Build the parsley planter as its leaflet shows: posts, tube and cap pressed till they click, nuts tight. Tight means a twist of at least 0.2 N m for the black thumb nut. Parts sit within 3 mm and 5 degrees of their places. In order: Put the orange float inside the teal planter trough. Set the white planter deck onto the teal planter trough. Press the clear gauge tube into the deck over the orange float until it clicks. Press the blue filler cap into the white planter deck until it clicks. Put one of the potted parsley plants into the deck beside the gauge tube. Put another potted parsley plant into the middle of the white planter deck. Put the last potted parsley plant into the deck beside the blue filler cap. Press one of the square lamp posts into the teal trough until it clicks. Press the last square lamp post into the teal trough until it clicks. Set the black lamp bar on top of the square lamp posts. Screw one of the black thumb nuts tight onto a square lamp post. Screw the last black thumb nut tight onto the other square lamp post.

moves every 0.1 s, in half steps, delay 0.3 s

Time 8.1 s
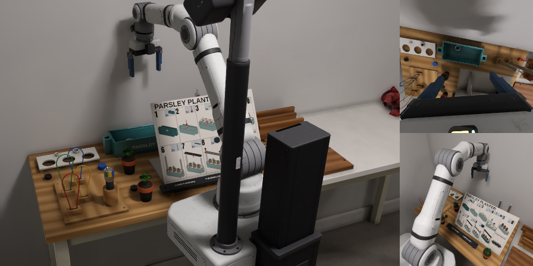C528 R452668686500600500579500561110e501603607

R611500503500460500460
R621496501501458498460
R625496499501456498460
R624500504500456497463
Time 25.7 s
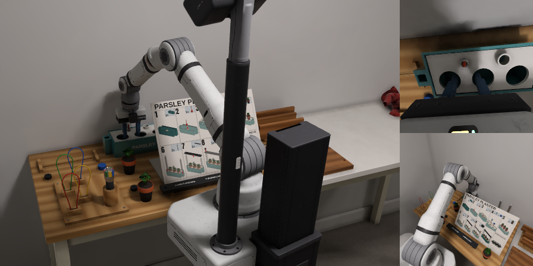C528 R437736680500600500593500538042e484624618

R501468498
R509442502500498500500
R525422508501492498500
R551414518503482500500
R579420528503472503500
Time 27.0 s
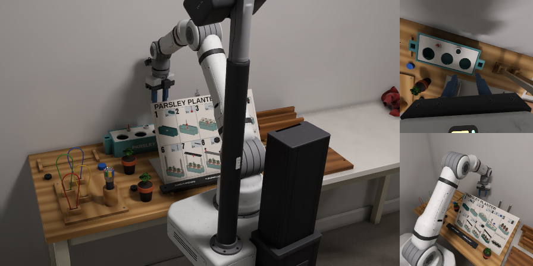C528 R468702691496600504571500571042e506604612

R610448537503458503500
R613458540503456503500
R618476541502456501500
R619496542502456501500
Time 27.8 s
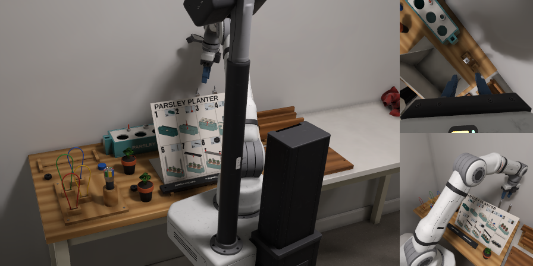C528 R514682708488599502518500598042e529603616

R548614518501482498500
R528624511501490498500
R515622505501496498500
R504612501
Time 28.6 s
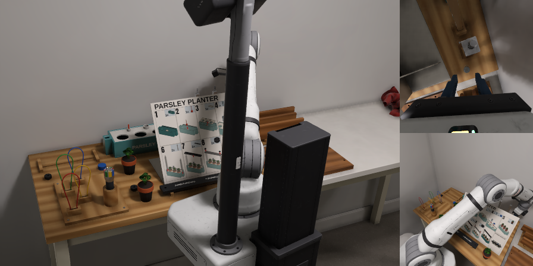C528 R537721716488599498487500599042e539621634

hold
hold
hold
R500514500
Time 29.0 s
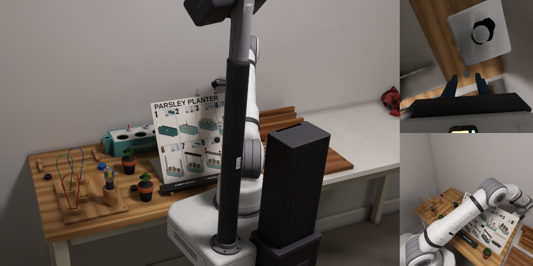C528 R537731716488599498487500599042e539625636

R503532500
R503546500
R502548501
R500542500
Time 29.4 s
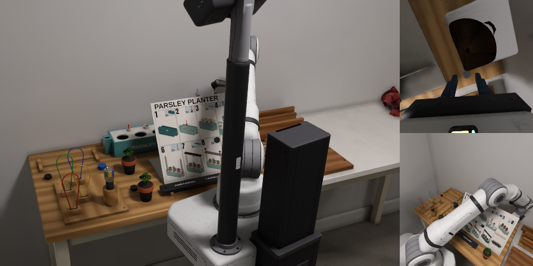C528 R537732716488599499487500599042e539626637

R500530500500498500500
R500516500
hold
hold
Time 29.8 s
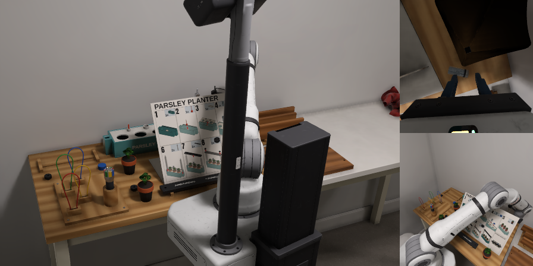C528 R537742716488599498487500599042e540631640

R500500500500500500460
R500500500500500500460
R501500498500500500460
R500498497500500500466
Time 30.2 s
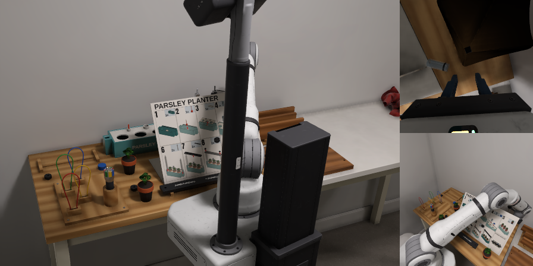C528 R537743716488599498486500599042e540632640

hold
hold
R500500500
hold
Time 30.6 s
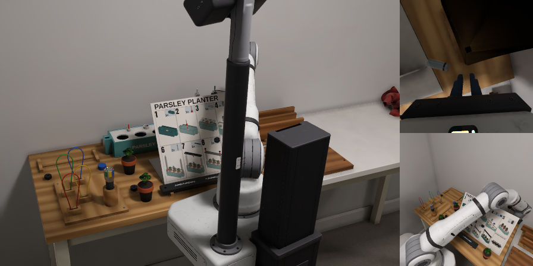C528 R537743716488599498486500599012e540632640

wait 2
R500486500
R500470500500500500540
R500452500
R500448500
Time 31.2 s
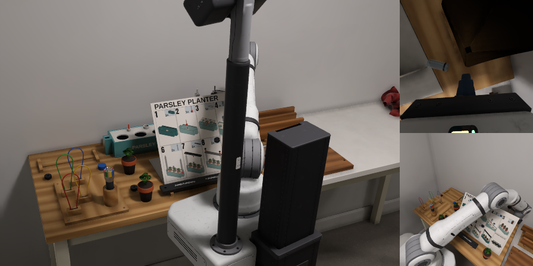C528 R537743716488599498486500599000e540632640

R500456500
R500468500
R501484498
hold
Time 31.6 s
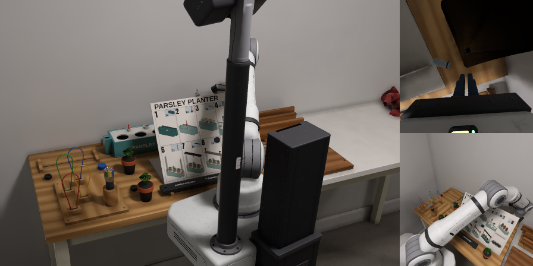C528 R537735716488599498486500599011e540627638

hold
hold
R495504490502488507500
R491510479504476514500
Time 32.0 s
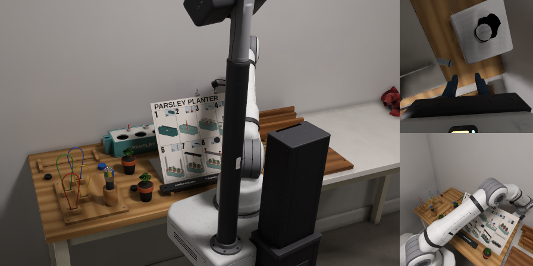C528 R537730716488599498486500599040e540625636

R491514474501468517500
R491514474501466517497
R491514477501466514500
R493512475500468513500
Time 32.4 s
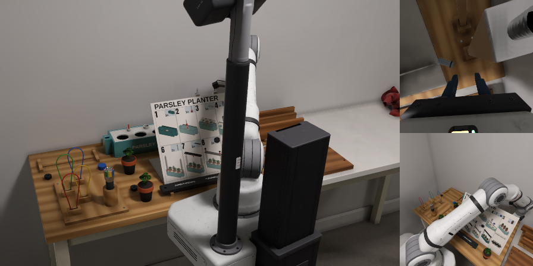C528 R537732714484599498478498598040e540625636

R491512477498466511500
R491514479498464511500
R493512481496464510500
R493512481496466507500
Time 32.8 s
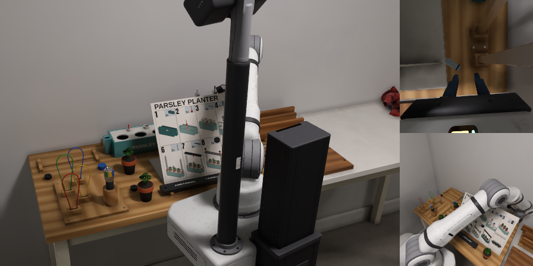C528 R535734709474596493456494590037e543625636

R493512483496466507500
R493512483498464506500
R495510485498466506500
R493508486496470505500
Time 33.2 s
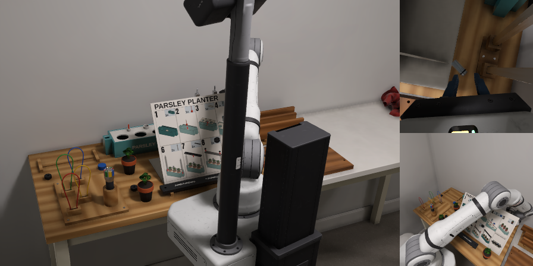C528 R533737705470594484435492576037e543628638

R497506492497482503500
R500502497
hold
hold
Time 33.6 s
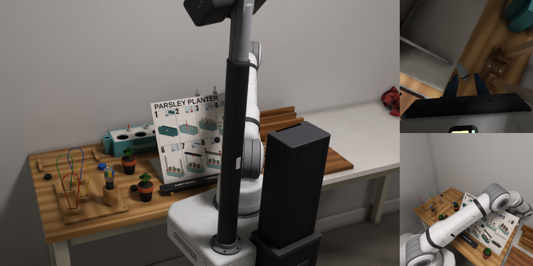C528 R532739702471592475419490558037e542632640

R500512500
R501524498
R501530498
R502530501
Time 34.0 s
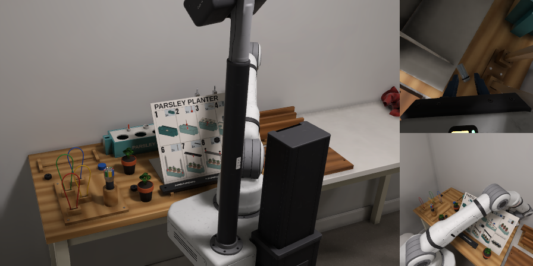C528 R532739701471592474418490556037e542632640

R500526500501498498500
R500522500
R500512500500500500500
hold
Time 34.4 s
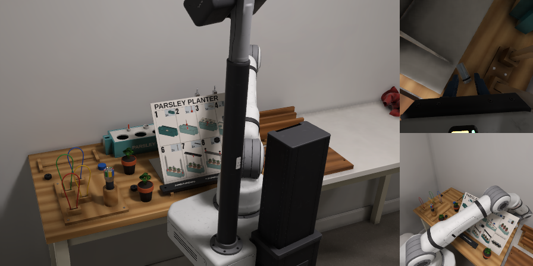C528 R532745701471592474418490556037e542635642

hold
R500502500500500500463
hold
R500500500
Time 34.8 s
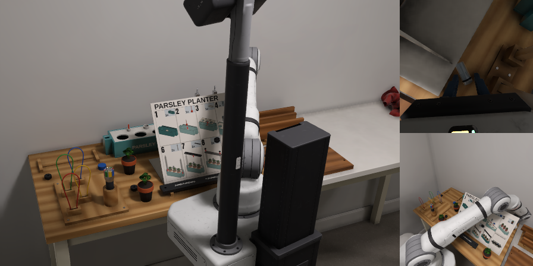C528 R532748701471592473417490556037e542637643

hold
hold
hold
hold
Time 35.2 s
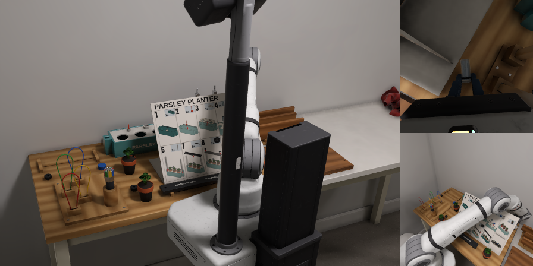C528 R532748701471592473417490556022e542637643

hold
R500478500
R500456500
R501430498
R500416497
R500406500
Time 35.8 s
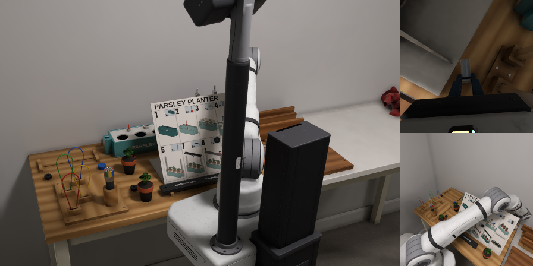C528 R532747701471592473417490556021e542636642

R498406499
R501406498
R501406498
R500406500
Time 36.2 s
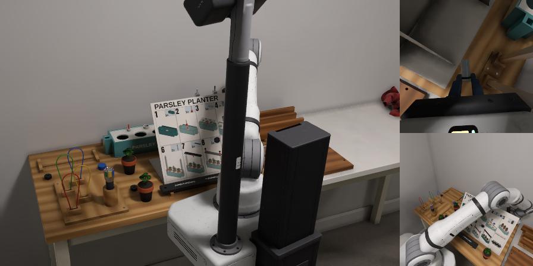C528 R532730701472592474417490556021e542627637

R498406499500500500500
R497408497501500498500
R493408499505500497500
R482418500515500489500
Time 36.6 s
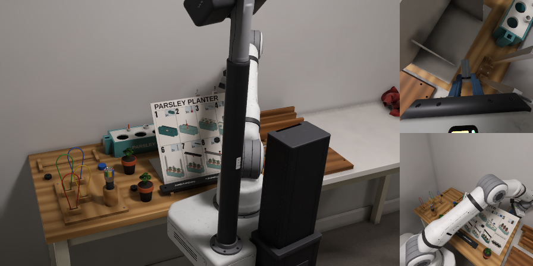C528 R532711701471592474417490556021e541619632

R469430499523502483500
R457450497531504477500
R455468500535504475500
R453482502536504473500
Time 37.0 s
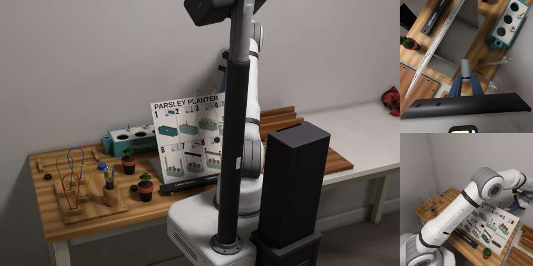C528 R530692702475594479417490555021e539610624

R453490502535504472500
R455494500535504472500
R455498500535506472500
R453500499535506472500
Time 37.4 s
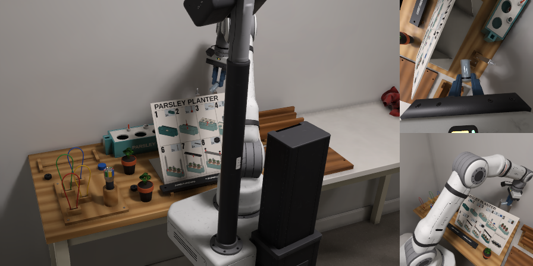C528 R521685701492600502417492555021e531598611

R449500498535506472500
R446500498535506472500
R444502497533506471500
R440502496533508471500
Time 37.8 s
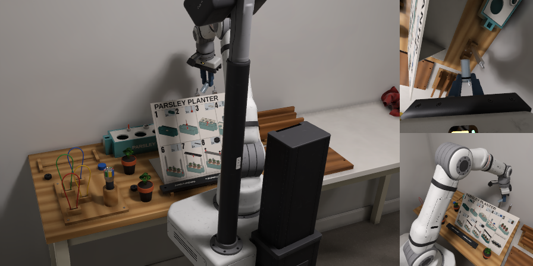C528 R512684701513595527418495557021e524593601

R435504496533508471500
R429508494535508472500
R423512494533510471500
R413518491533510471500
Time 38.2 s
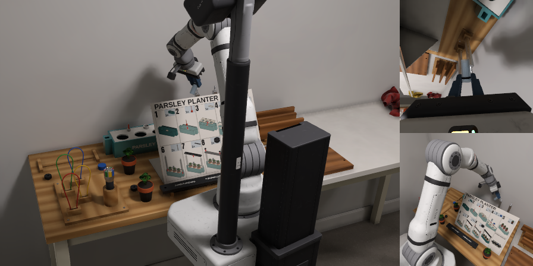C528 R500684701533581548419498559021e514592597

R404524488532510472500
R402530484525510477500
R404536483519510482500
R405544484513510488500
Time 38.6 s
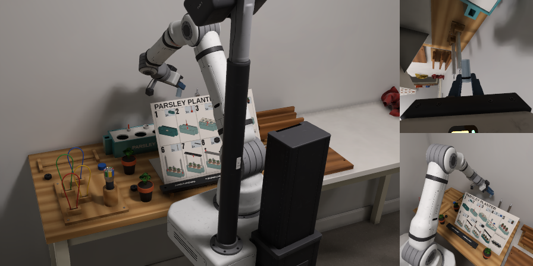C528 R484687699551559562423500564021e499599600

R405550484507508492500
R405552484503508497500
R408554484501508498500
R410554485500506500500
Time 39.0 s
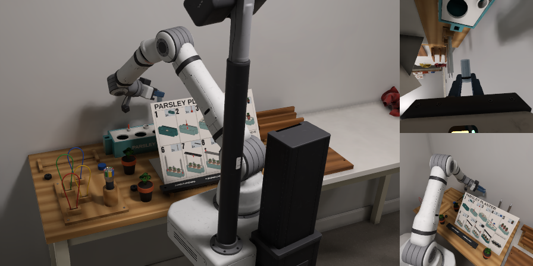C528 R463694696563541566428500569021e480614605

R417550486499506502500
R438538489
R460524492500502500500
R481512497
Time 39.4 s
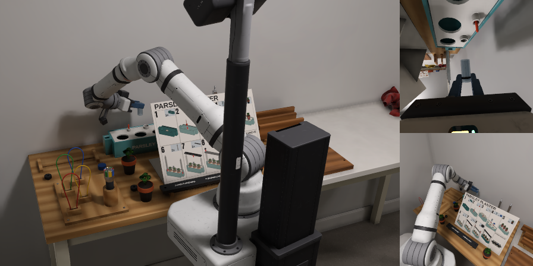C528 R444706692567539563432500573021e466631606

R493502499
hold
hold
hold
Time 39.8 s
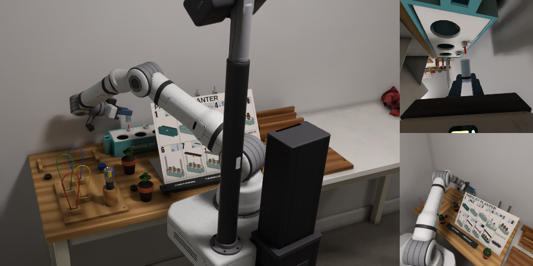C528 R434712690569540561433500575021e459642606

hold
R502514501
R503528503
R503534503
R502530501
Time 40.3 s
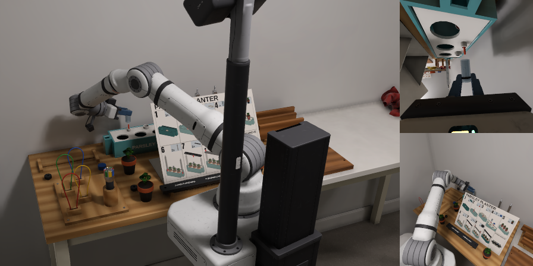C528 R434711690569540561433500575021e459642606

R501524498
R498518499
R498510499
hold
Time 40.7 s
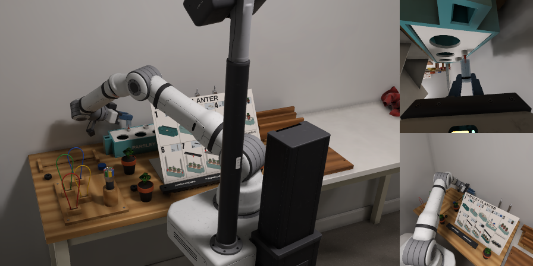C528 R434718691569539561433500575021e458646608

hold
R501506498
R500514500
R500518500
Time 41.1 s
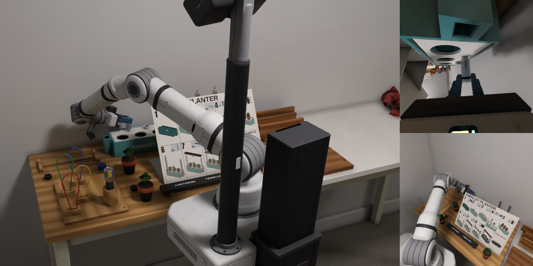C528 R434720691569540561433500575021e458647608

R500514500
hold
R502512501
hold
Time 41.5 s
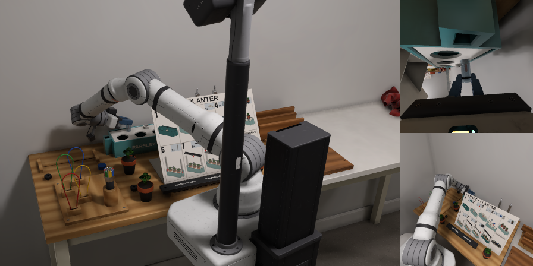C528 R434722691569539561433500575021e458649608

hold
R502502501
R500494500
R500492500
hold
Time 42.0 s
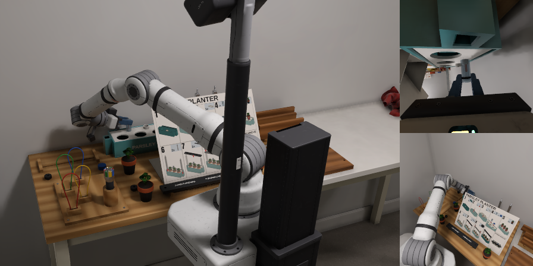C528 R434722691569539562433500574021e457649608

hold
hold
R501488498
R503478500
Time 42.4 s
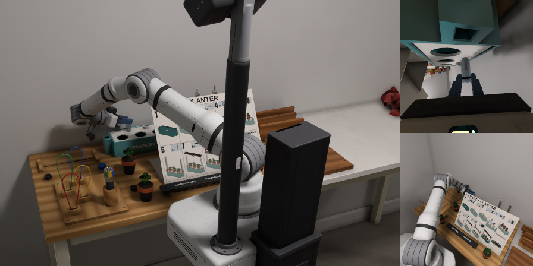C528 R434721691569540561433500575021e458648608

R503490500
R500512500
R500522500
R500524500
R500532500
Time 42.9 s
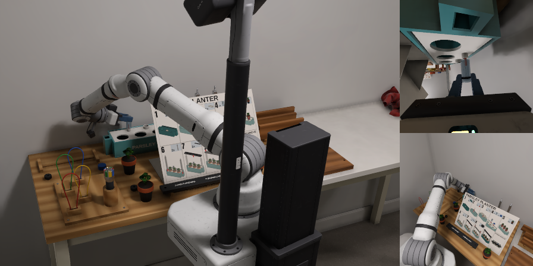C528 R435719691568540561433500575021e458646608

R499538502
R499540502
R500540503493500502500
hold
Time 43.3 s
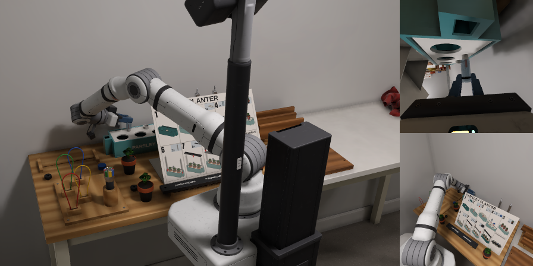C528 R435719690569538562433498575021e458648608

hold
R500526503
R500514503
R500500503
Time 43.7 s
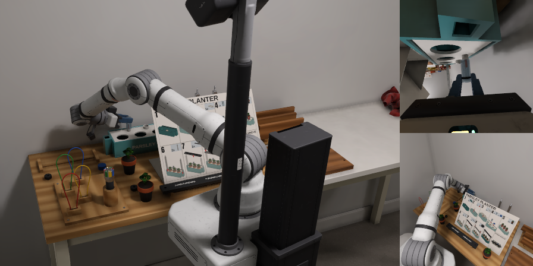C528 R435719690569537562434498575021e457649608

R499490502
R499486502
hold
hold
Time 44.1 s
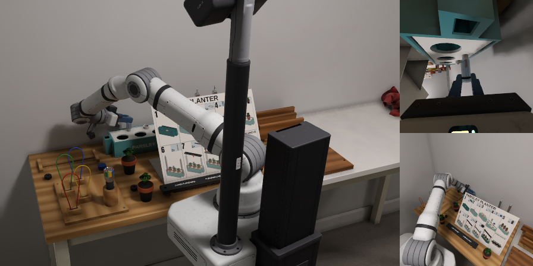C528 R434719691569539561434500575021e458647608

hold
R500502497
hold
R498504499
